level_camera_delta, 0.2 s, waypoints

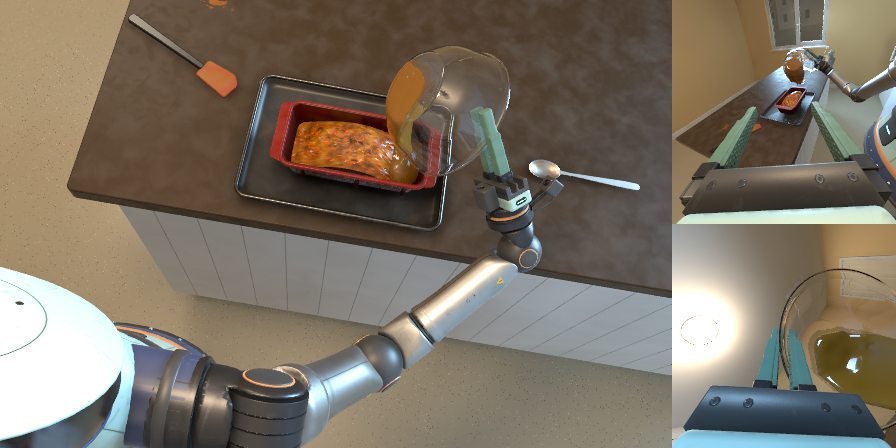R 256 795 478, -38 -66 65, -35 75 56, 10. L -420 761 427, 94 16 29, 29 3 -96, 80. Camera 1995, 6 93 36, 100 -6 0

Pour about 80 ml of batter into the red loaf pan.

R504499498502500505490 L499500499
